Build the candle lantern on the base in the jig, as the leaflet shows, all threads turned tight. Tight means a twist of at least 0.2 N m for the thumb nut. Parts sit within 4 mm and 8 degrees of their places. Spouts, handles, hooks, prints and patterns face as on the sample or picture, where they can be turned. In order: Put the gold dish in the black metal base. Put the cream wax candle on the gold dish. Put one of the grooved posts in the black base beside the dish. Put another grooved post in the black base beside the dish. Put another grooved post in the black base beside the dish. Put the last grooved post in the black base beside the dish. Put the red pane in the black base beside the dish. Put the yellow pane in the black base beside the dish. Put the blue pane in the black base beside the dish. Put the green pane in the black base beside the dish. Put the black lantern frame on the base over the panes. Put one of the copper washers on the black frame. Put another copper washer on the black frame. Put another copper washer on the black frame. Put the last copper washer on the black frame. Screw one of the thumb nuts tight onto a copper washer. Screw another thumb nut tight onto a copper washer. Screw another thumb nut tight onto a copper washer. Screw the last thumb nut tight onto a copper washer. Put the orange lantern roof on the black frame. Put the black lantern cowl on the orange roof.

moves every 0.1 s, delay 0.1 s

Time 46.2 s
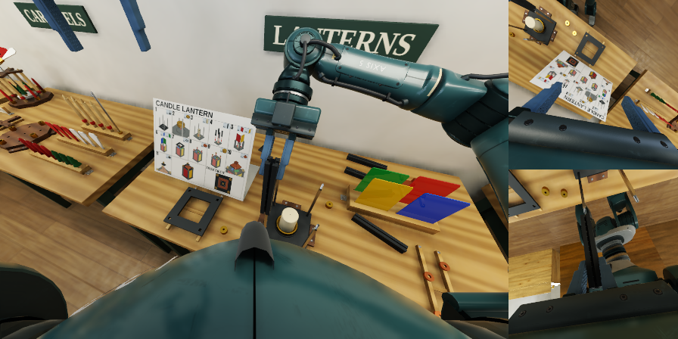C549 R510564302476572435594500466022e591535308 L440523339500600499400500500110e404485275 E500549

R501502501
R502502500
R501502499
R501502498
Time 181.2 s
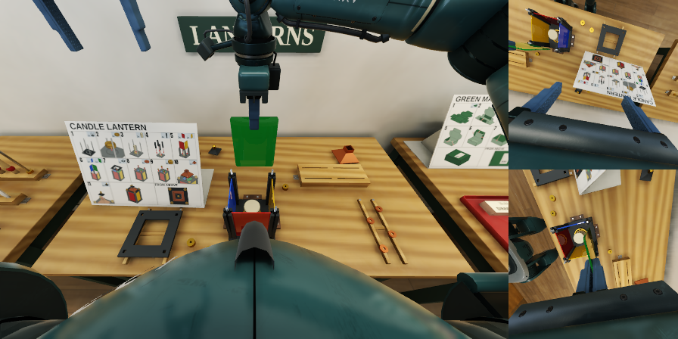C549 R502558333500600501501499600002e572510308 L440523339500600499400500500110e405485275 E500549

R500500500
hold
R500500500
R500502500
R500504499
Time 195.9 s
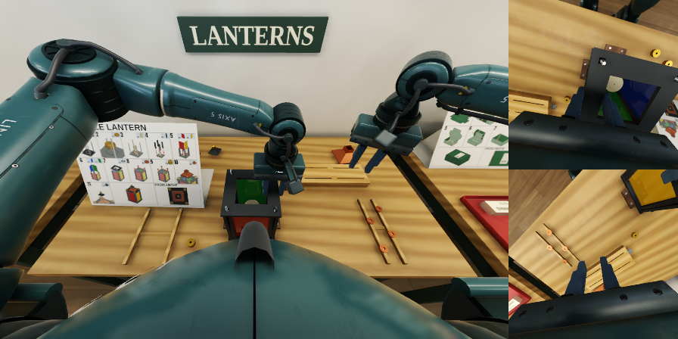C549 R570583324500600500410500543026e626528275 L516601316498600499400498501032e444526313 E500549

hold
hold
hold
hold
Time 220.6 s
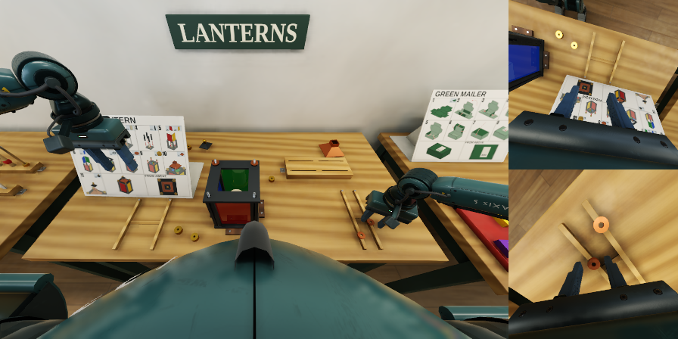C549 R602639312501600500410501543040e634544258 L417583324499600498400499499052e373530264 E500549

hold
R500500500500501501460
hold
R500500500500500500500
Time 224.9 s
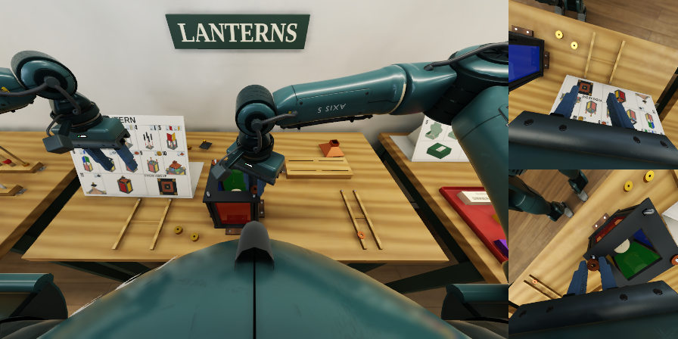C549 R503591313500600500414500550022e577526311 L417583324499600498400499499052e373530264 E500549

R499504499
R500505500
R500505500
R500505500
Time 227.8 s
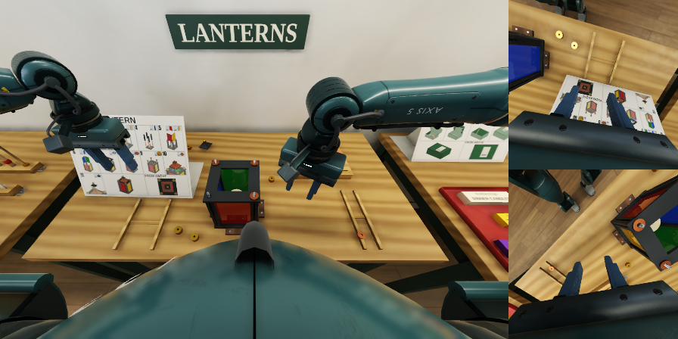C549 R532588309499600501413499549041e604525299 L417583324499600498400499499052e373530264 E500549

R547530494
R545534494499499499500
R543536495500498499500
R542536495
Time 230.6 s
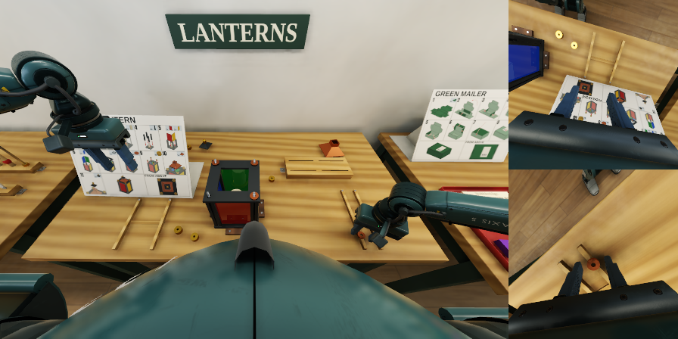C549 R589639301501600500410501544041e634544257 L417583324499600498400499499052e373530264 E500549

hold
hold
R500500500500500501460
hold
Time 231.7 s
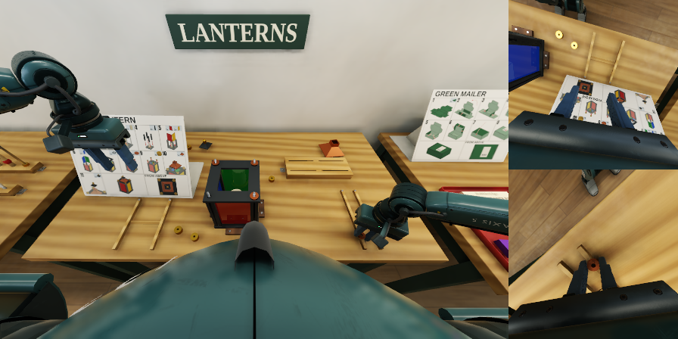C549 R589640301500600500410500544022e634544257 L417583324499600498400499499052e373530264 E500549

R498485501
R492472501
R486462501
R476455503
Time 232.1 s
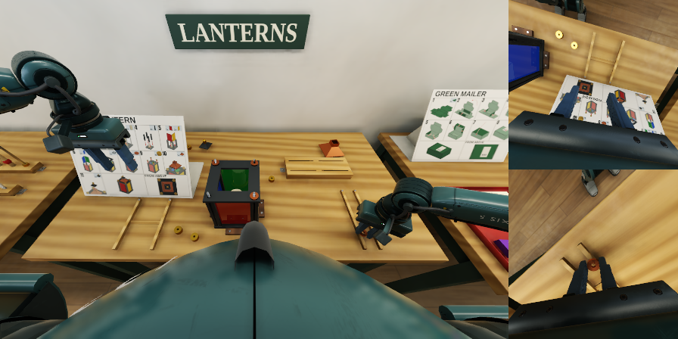C549 R588633302500600500410500544022e635543255 L417583324499600498400499499052e373530264 E500549

R468452504500501500500
R463451505e494488525
R461453505e489485531
R459456505499501500500e486483537
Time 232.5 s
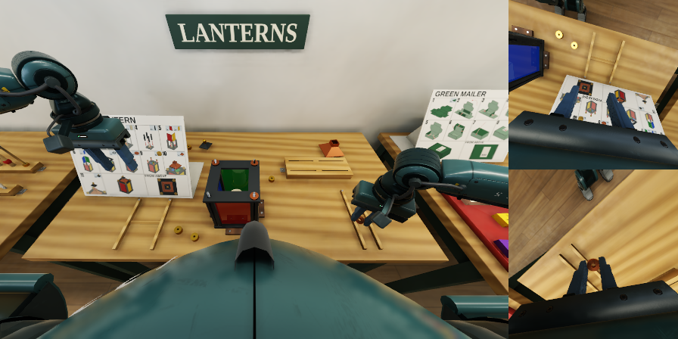C549 R575612304500600500411500545022e633540260 L417583324499600498400499499052e373530264 E500549

R456459505e480482542
R452465506500501500500e473481546
R447472506e465481549
R443481506500501500500e457483550
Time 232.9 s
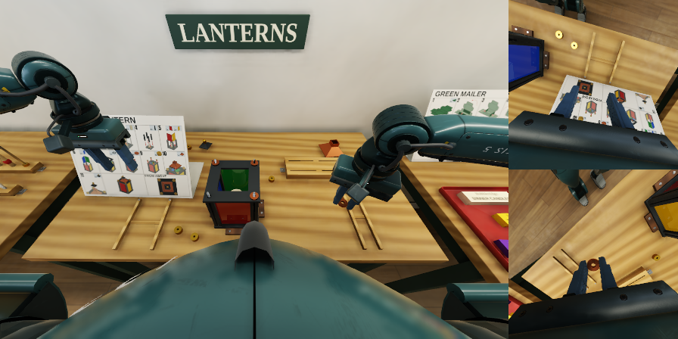C549 R555594306500600500411500546022e624531279 L417583324499600498400499499052e373530264 E500549

R441488507500502501500e450487547
R439494508e447491542
R439499507500501501500e444495537
R439501507e442497531
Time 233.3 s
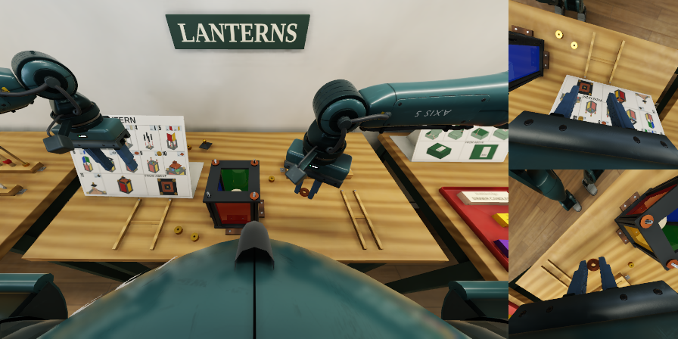C549 R529588309500600500412500548022e603525299 L417583324499600498400499499052e373530264 E500549

R439501507500501501500
R439500508
R439500508501501500500
R440502508
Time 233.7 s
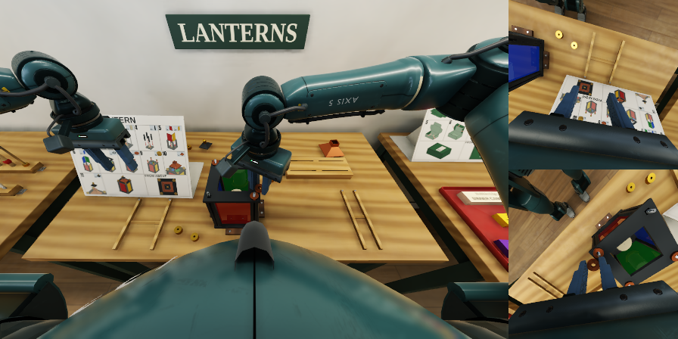C549 R505588312500600499413500549022e576524311 L417583324499600498400499499052e373530264 E500549

R443503507
R454505506500500501500
R469507505
R485506504
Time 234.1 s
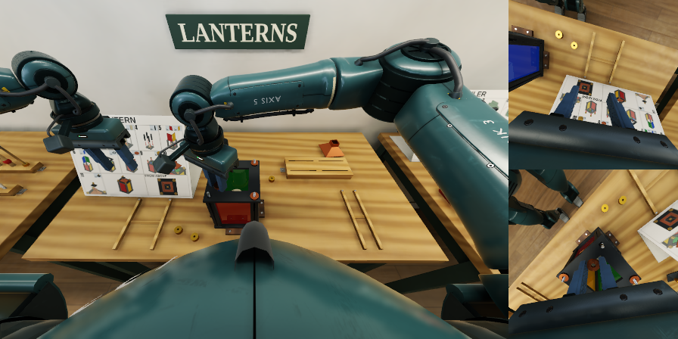C549 R480588315501600500414501550022e552526313 L417583324499600498400499499052e373530264 E500549

hold
hold
hold
hold
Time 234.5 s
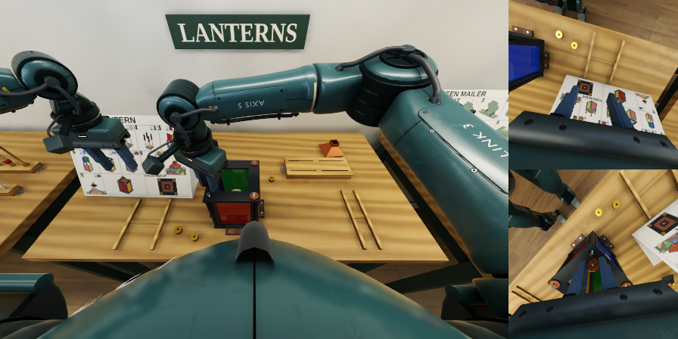C549 R474590316500600500414500550022e548528313 L417583324499600498400499499052e373530264 E500549

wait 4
R500501499
R499502497
R498502496
R498502496
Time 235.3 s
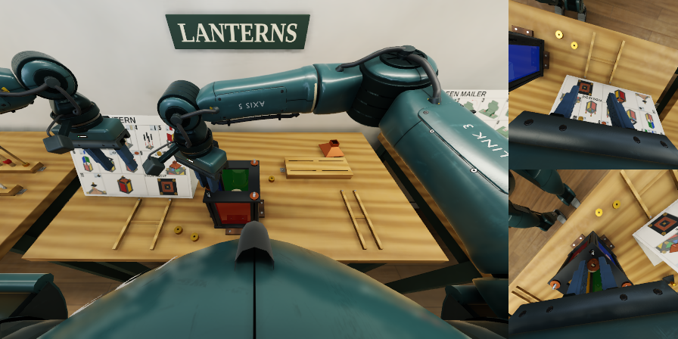C549 R474591315500600500414500550022e548528313 L417583324499600498400499499052e373530264 E500549

R498502496
R498502497
R498502497
R498502497
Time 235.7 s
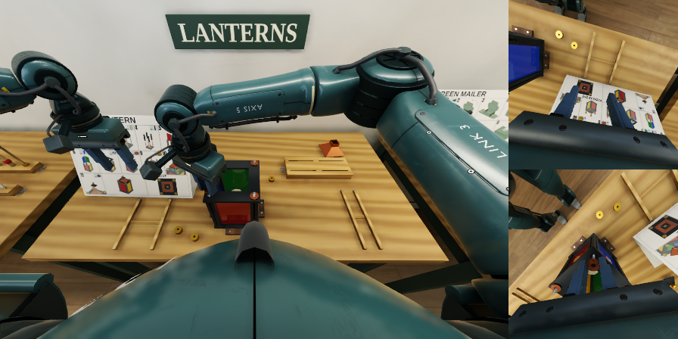C549 R473591314500600500414500550022e547528313 L417583324499600498400499499052e373530264 E500549

R498502497
R499504499
R500505500
R500505500
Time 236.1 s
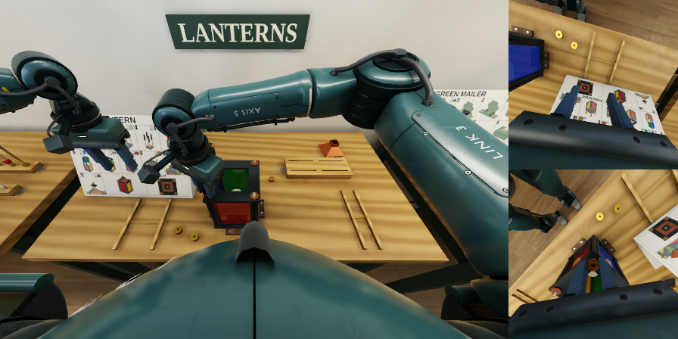C549 R472593313500600500414500550022e547529312 L417583324499600498400499499052e373530264 E500549

R500505500
R500505500
R500505500
R500505500500501500500
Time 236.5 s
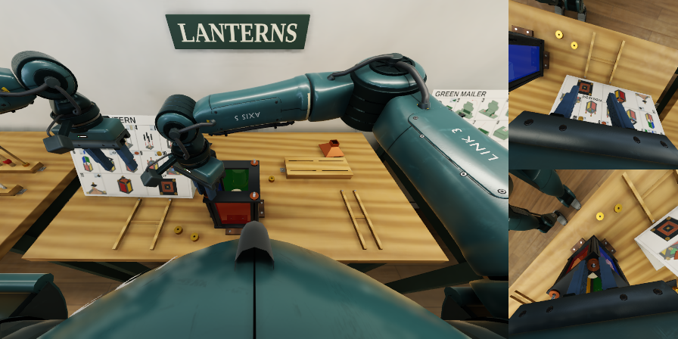C549 R472595313500600500414500550022e546530313 L417583324499600498400499499052e373530264 E500549

R500505500
R500505500
R500504500
hold
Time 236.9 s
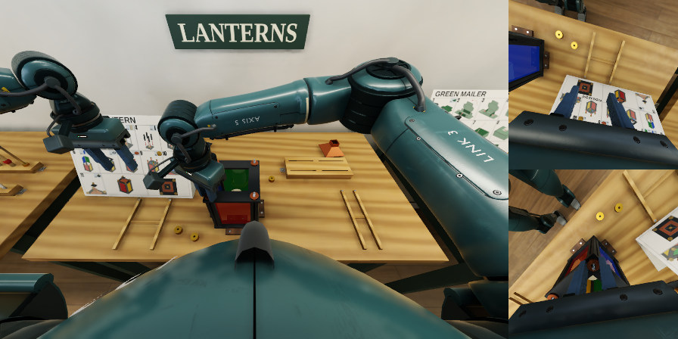C549 R472597313500600500414500551022e546531313 L417583324499600498400499499052e373530264 E500549

hold
R500501500500500500516
hold
hold
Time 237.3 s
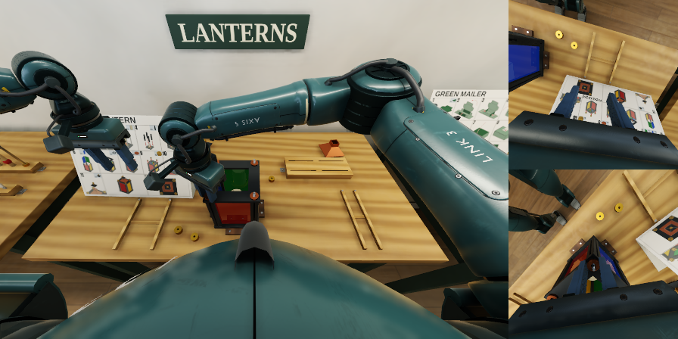C549 R472598313500600500414500551022e546531313 L417583324499600498400499499052e373530264 E500549

hold
hold
hold
R501495500 L500500500500500500490
R501488500 L501502499500499500500
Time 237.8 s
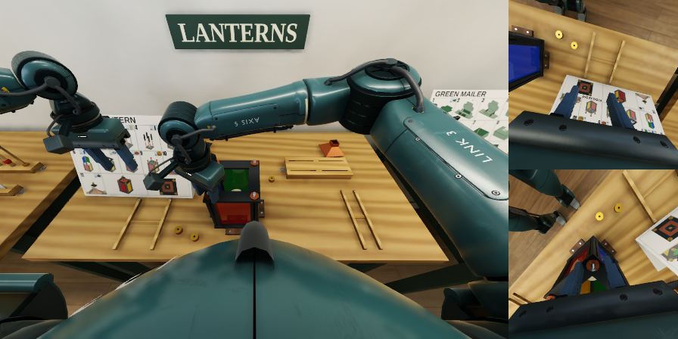C549 R472598313500600500414500551037e546531313 L417583324499600498400499499052e373530264 E500549

R502480501500501500500 L505510496500493500500
R508477502500503500500 L509521493500485500500
R524480504500508500500 L513530490500475500500
R540487506500512500500e540487501 L515534489500467501500
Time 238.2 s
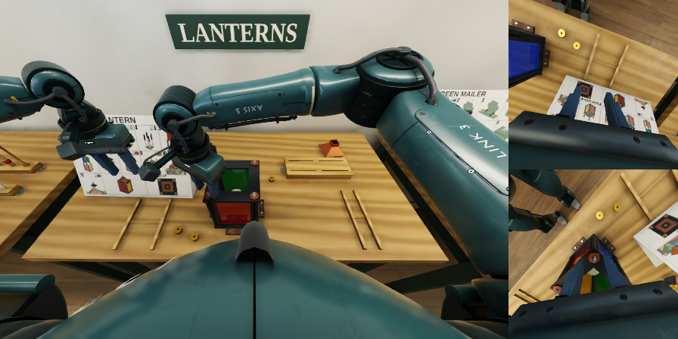C549 R474590313500600500415500553038e548527313 L419588322499600498401499488042e373531264 E500549

R551493508500517500500e550490499 L515533489500463501500
R556497508500521500500e553495496 L514530489501463500500
R557499508500523500500e556495491 L513529490501463500500
R557498509500524500500 L512528491500462500500
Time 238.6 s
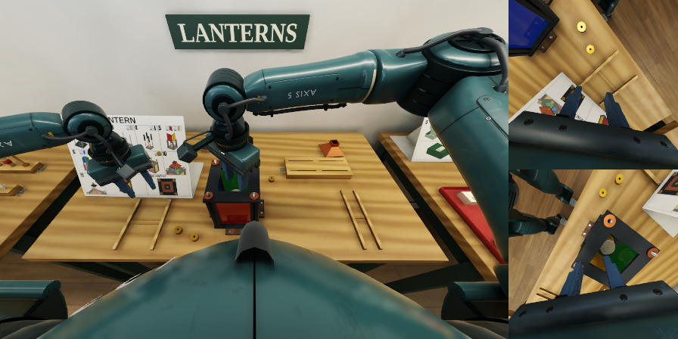C549 R495586316499600501431499572038e569523312 L425602317499600498420498440042e373534266 E500549

R557497509499525499500 L512528490500462500500
R557497508499526499500 L513527490500462501500
R557497508500525499500 L513528490500462501500e505506511
R556496509500523499500 L513530490501463500500e506507511
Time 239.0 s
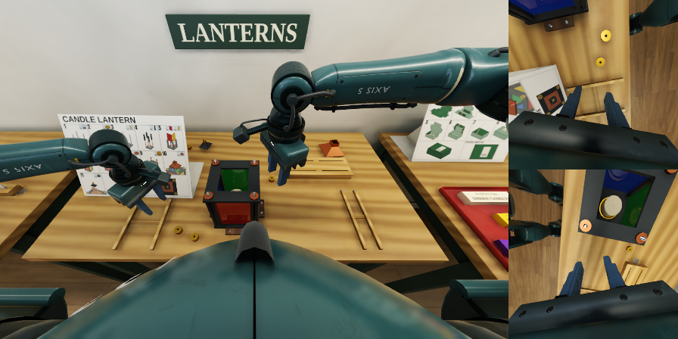C549 R520585320499600500463499593038e593522305 L431615313500600498466498406042e375538269 E500549

R555496509499520500500 L514532489501463500500
R553496508500517500500 L514533488500465501500
R542497506500512499500 L513530489500473501500
R529498504500507499500e516499483 L510524492501481500500
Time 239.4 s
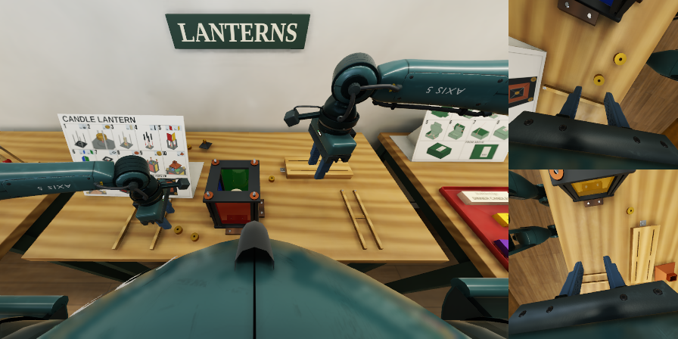C549 R544583323499600500494500600038e612524291 L437628308500600498520498402042e378542275 E500549

R515499503500503499500 L505513496501490500500
L502504499500497500500
L500500500
R500500500500500500500
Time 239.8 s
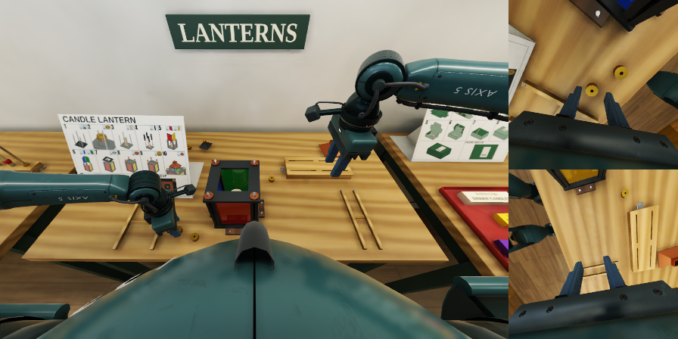C549 R553583325500600500500500600038e617524287 L440635306500600498537499407042e380546278 E500549

hold
L500501500
L499509500
L497516500
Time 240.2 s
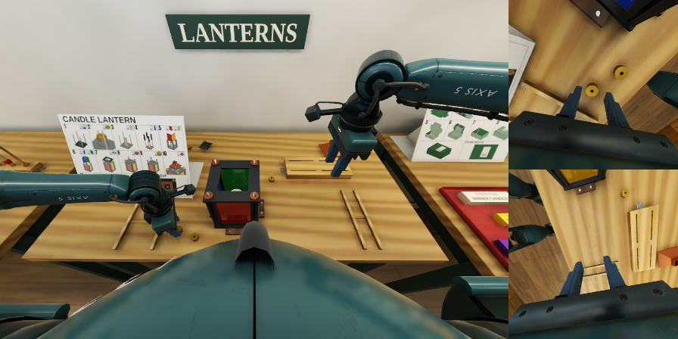C549 R553583324500600500500500600038e617524287 L440636306500600498537498407042e380546278 E500549

L498516500
L500513500
L500507500
hold
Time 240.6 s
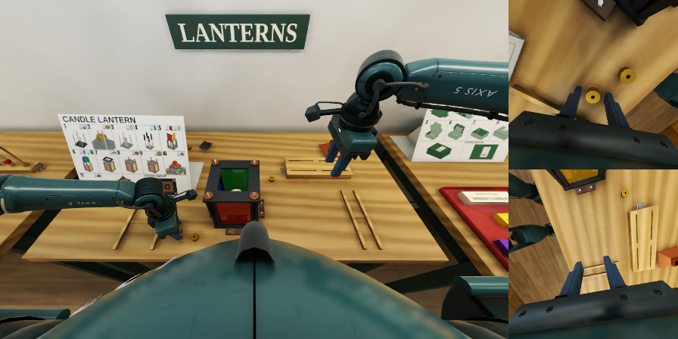C549 R553583324500600500500500600038e617524287 L440642305500600498537498407042e381549279 E500549

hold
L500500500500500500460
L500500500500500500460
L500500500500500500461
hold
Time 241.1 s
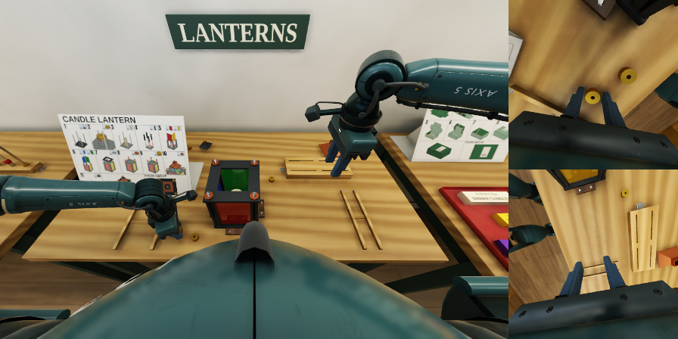C549 R553583324500600500500500600038e617524287 L439642305500600498537498407029e381549279 E500549

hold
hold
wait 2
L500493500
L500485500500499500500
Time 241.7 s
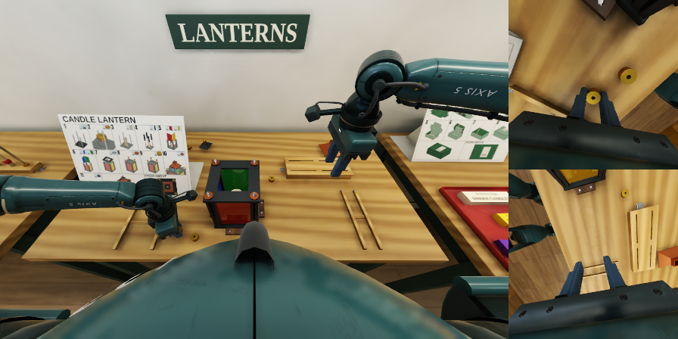C549 R553583324500600500500500600038e617524287 L439642305500600498537498407023e381549279 E500549

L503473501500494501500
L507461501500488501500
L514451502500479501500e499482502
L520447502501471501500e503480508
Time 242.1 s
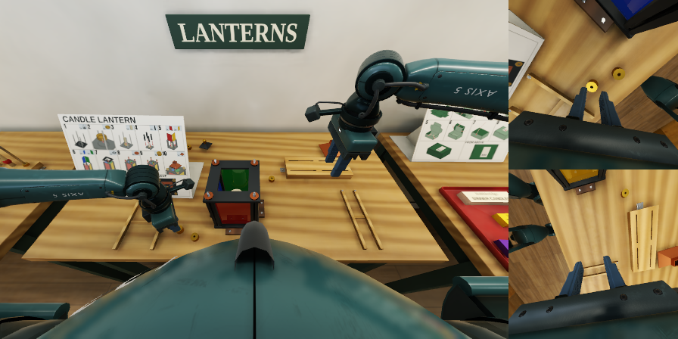C549 R553583324500600500500500600038e617524287 L442628306499600498550499413021e379545277 E500549

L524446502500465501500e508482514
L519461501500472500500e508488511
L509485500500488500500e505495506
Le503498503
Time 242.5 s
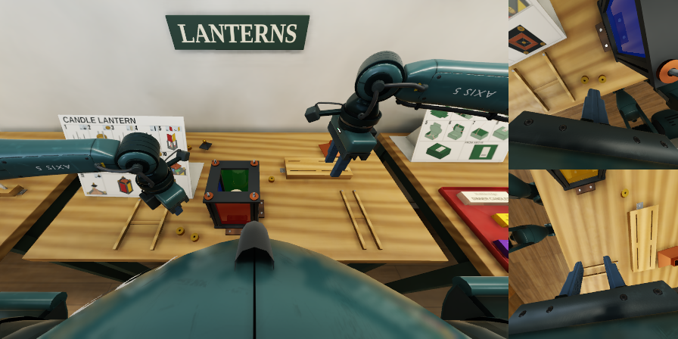C549 R553583324500600500500500600038e617524287 L450609307499600499581500441000e381538281 E500549

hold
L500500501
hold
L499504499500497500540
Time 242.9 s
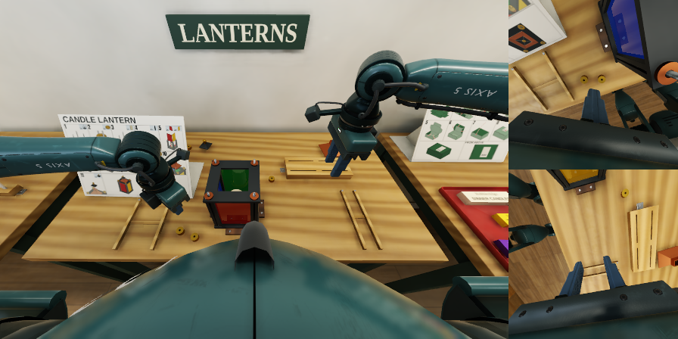C549 R553583324500600500500500600038e617524287 L450609307499600499581500441000e382537281 E500549

L496512499500490500540
L493519499500482500540
L492524499500474500500
L491525498500468500500
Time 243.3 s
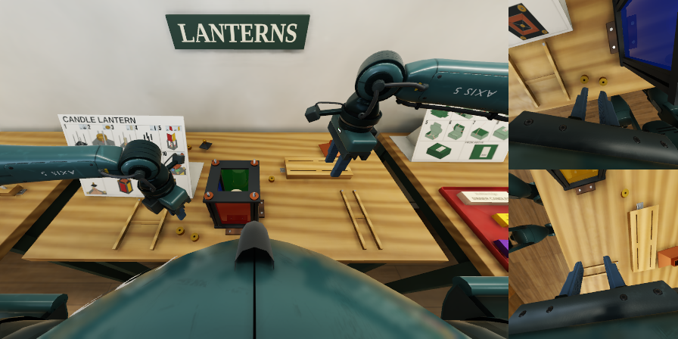C549 R553583324500600500500500600038e617524287 L448615306499600498591500458024e381540280 E500549

L492525498501466500500
L492525499501466501500
L491525499500466501500e500509498
L492524499500470500500
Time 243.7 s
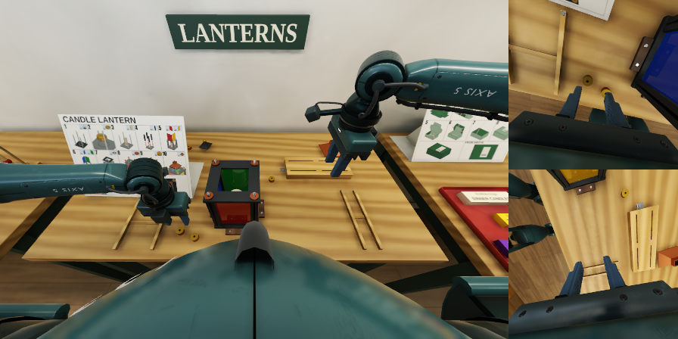C549 R553583324500600500500500600038e617524287 L444627306499600498600501509042e380545278 E500549

L493521499501478500500
L494516499501486500500
L497507499500494500500
hold
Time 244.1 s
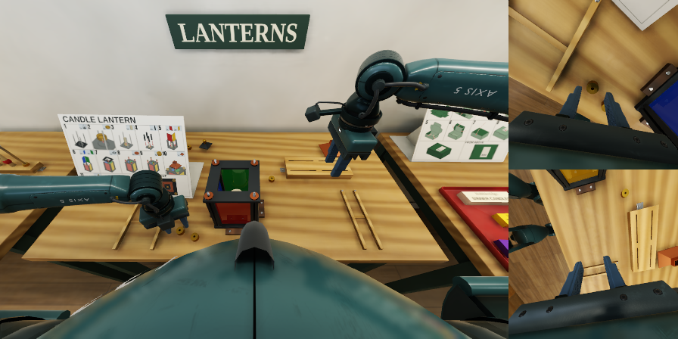C549 R553583324500600500500500600038e617524287 L441635305500600499593501538042e379549277 E500549

L501500500
hold
L500504500
L499513500
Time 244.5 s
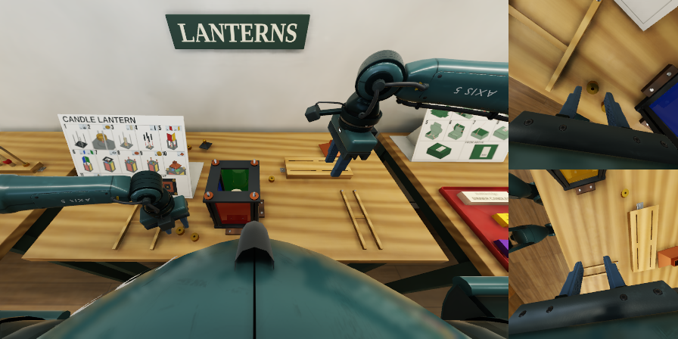C549 R553583324500600500500500600038e617524287 L442635305500600498593501538042e379549277 E500549

L499518500
L500516500
L501511499
L501505500
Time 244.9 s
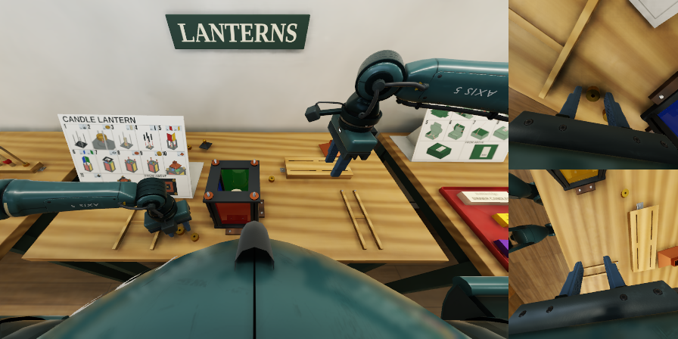C549 R553583324500600500500500600038e617524287 L441642305500600498593501537042e381552278 E500549

hold
hold
L500500500500500500460
L499500500500500500460
L499500500500500500463
